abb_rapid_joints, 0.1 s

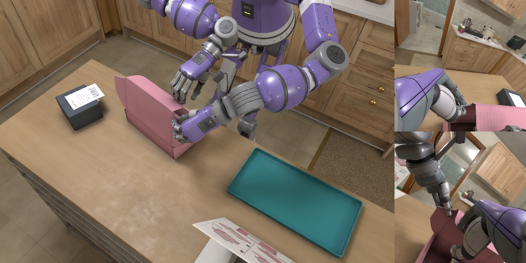R joints 108 5 -98 100 26 -99 104, 541 83 184, 41 -7 -91, 90 -15 42, 33, tips 15 21 124, 20 70 125, 4 68 124, -13 73 121. L joints 85 40 -59 73 95 -50 39, 635 110 179, -12 -79 -61, -98 1 18, 0, tips 12 -36 124, 20 -47 123, 1 -53 126, -13 -55 121. Torso joints 472. Base. Camera 1065 487 864, -50 -36 -79, -58 82 0
T_ROB_R: MoveAbsJ [107.9,4.8,-98.1,99.7,26.1,-99.0,103.9], vmax, fine, tool0;
T_ROB_R: g_MoveTo 33.4;
T_ROB_R: Set_thumb [15.0,20.9,124.2];
T_ROB_R: Set_index [20.2,70.2,124.7];
T_ROB_R: Set_middle [3.9,68.4,124.1];
T_ROB_R: Set_ring [-12.8,73.4,121.3];
T_ROB_L: MoveAbsJ [84.9,40.4,-58.9,73.2,95.0,-49.6,39.3], vmax, fine, tool0;
T_ROB_L: g_MoveTo 0.0;
T_ROB_L: Set_thumb [11.9,-35.9,123.8];
T_ROB_L: Set_index [19.7,-46.5,123.0];
T_ROB_L: Set_middle [0.8,-53.1,125.6];
T_ROB_L: Set_ring [-13.3,-55.0,121.0];
Set_torso [471.8];
Set_base [0.0,0.0,0.0];

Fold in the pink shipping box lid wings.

T_ROB_R: MoveAbsJ [106.4,4.2,-101.1,98.8,21.5,-98.8,105.9], vmax, fine, tool0;
T_ROB_R: g_MoveTo 34.8;
T_ROB_R: Set_thumb [15.0,21.0,124.1];
T_ROB_R: Set_index [21.2,70.2,124.7];
T_ROB_R: Set_middle [3.9,71.8,124.9];
T_ROB_R: Set_ring [-12.8,73.3,121.3];
T_ROB_L: MoveAbsJ [85.4,40.2,-59.2,72.7,95.1,-50.8,39.9], vmax, fine, tool0;
T_ROB_L: Set_thumb [26.1,-74.3,102.6];
T_ROB_L: Set_index [19.8,-41.2,121.2];
T_ROB_L: Set_middle [4.7,-39.3,118.6];
T_ROB_L: Set_ring [-11.7,-47.8,117.4];
